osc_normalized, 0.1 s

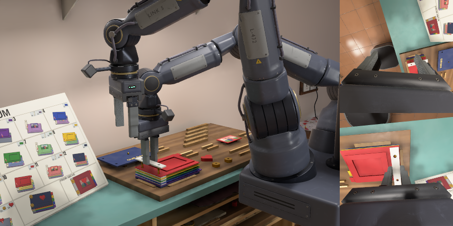R 404 286 89, 0 0 -100, -2 100 0, 19. L 320 430 229, 0 0 -100, 94 -34 0, 96. Base. Camera -524 1078 519, 71 -67 -24, -69 -73 -2

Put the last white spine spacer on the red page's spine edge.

[0.000, 0.001, -0.016, 0.000, 0.000, 0.000, 1.00, 0.000, 0.000, 0.000, 0.000, 0.000, 0.000, -0.74, 0.000, 0.000, 0.000]
